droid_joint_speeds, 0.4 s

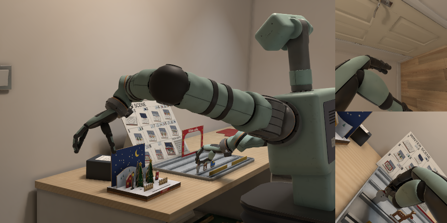R joints 26 67 -37 124 20 -65 93, 516 -279 55, 42 0 -91, 91 -1 42, 0, tips 18 48 97, 17 61 106, 3 61 105. L joints 101 90 -88 113 106 -122 120, 478 431 232, -23 29 -93, -73 -68 -3, 81, tips 13 10 103, 18 -89 104, 3 -90 105. Torso joints 215. Base. Camera -348 1404 508, 52 -84 -13, -85 -53 4

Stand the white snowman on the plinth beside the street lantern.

[0.01, 0.02, 0.02, 0.03, 0.04, -0.03, 0.00, 1.00, 0.003, 0.018, -0.010, 0.003, 0.010, -0.002, 0.000, 0.000, 0.000, 0.00, 0.00, 0.00, 0.00, 0.00, 0.00, 0.00, 0.00, 0.000, 0.000, 0.000, 0.000, 0.000, 0.000, 0.000, 0.000, 0.000, 0.000, 0.000, 0.000, 0.000]
